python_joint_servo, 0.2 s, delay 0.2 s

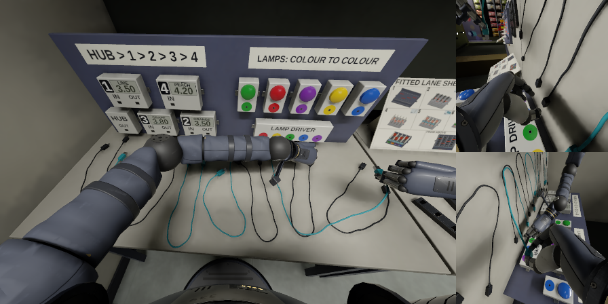R joints 83 122 -89 122 141 -46 -127, 366 -443 959, 74 -6 -67, 7 100 0, 4, tips 15 34 124, 16 60 125, 6 45 62, -10 42 56, -22 41 51. L joints 76 -7 -94 77 43 -35 -20, 525 -283 865, 71 -23 -67, 31 95 0, 17, tips 15 -24 124, 15 -69 126, 6 -44 74, -10 -40 66, -22 -39 60. Torso joints 615. Base. Head 0 48. Camera 129 0 1325, 67 0 -74, 0 -100 0
right.servo_j([1.441, 2.123, -1.551, 2.121, 2.462, -0.806, -2.214])
right.gripper.move(0.004)
right.move_thumb(0.015, 0.034, 0.124)
right.move_index(0.016, 0.060, 0.125)
right.move_middle(0.006, 0.045, 0.062)
right.move_ring(-0.010, 0.042, 0.056)
right.move_little(-0.022, 0.041, 0.051)
left.servo_j([1.331, -0.125, -1.634, 1.350, 0.752, -0.603, -0.354])
left.gripper.move(0.017)
left.move_thumb(0.015, -0.024, 0.124)
left.move_index(0.015, -0.069, 0.126)
left.move_middle(0.006, -0.044, 0.074)
left.move_ring(-0.010, -0.040, 0.066)
left.move_little(-0.022, -0.039, 0.060)
torso.move(0.615)
base.move(0.000, 0.000, 0.000)
head.move(0.001, 0.838)

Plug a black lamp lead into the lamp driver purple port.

right.servo_j([1.441, 2.123, -1.551, 2.121, 2.462, -0.807, -2.214])
right.gripper.move(0.000)
right.move_thumb(0.016, 0.048, 0.118)
right.move_index(0.018, 0.045, 0.120)
right.move_ring(-0.011, 0.042, 0.056)
right.move_little(-0.021, 0.041, 0.052)
left.servo_j([1.264, -0.139, -1.614, 1.271, 0.763, -0.555, -0.453])
left.gripper.move(0.011)
left.move_thumb(0.015, -0.029, 0.124)
left.move_index(0.015, -0.064, 0.126)
left.move_little(-0.021, -0.039, 0.060)
